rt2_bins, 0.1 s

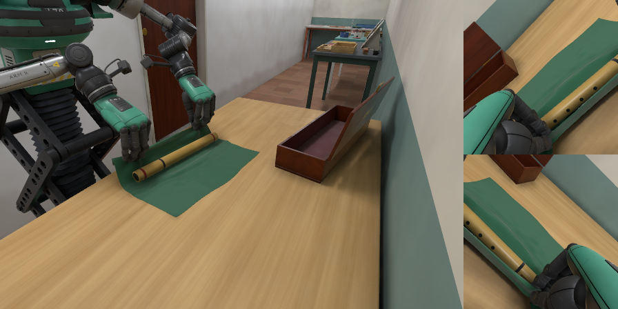R 424 -81 833, 0 0 -100, 100 6 0, 0, tips 14 39 125, 22 50 126, 4 48 125, -13 47 122, -27 49 109. L 444 124 833, -1 -1 -100, -97 24 0, 0, tips 15 -38 126, 21 -50 126, 5 -49 126, -13 -47 122, -28 -49 109. Base. Camera 864 -473 1134, -40 78 -48, 88 47 2

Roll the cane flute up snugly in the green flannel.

0 136 127 129 128 128 128 254 128 128 128 128 128 128 128 128 128 128 128 128 128 128 128 136 127 129 128 128 128 255 128 128 128 128 128 128 128 128 128 128 128 128 128 128 128 128 128 128
